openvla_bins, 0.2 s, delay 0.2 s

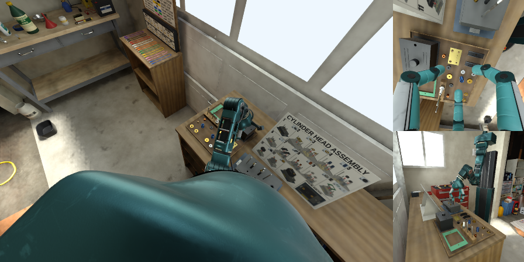R 207 1 772, 0 51 86, -92 33 -19, 63, tips 0 -40 152, 34 20 152, -34 20 152. Base. Head 30 59. Camera 1716, 0 -51 -86

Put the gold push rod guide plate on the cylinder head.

128 136 162 128 129 130 109 128 128 128 128 128 128 128 128 128 128 128 128 128 128
